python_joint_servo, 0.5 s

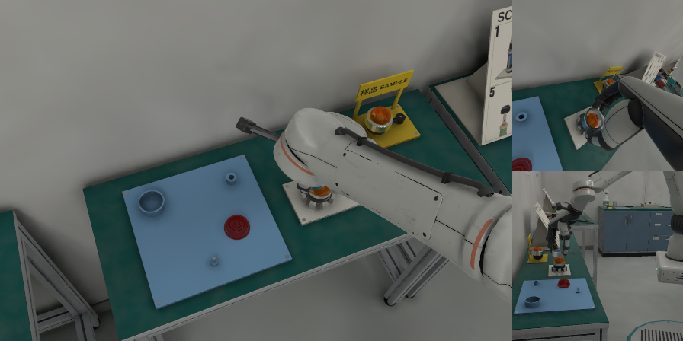R joints -33 20 100 -60 60 77, 632 240 108, 0 2 -100, 83 -56 -1, 50, tips 21 31 176, 34 103 178, 9 101 178, -15 61 79, -31 60 72. Torso joints 396. Camera 147 393 880, 53 -4 -84, -2 -100 4
arm.servo_j([-0.575, 0.357, 1.750, -1.048, 1.048, 1.346])
arm.gripper.move(0.050)
arm.move_thumb(0.021, 0.031, 0.176)
arm.move_index(0.034, 0.103, 0.178)
arm.move_middle(0.009, 0.101, 0.178)
arm.move_ring(-0.015, 0.061, 0.079)
arm.move_little(-0.031, 0.060, 0.072)
torso.move(0.396)

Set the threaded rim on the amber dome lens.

arm.servo_j([-0.557, 0.402, 1.726, -1.084, 1.112, 1.407])
arm.gripper.move(0.035)
arm.move_thumb(0.023, 0.050, 0.173)
arm.move_index(0.033, 0.091, 0.176)
arm.move_middle(0.009, 0.093, 0.175)
arm.move_ring(-0.015, 0.062, 0.079)
arm.move_little(-0.030, 0.059, 0.072)
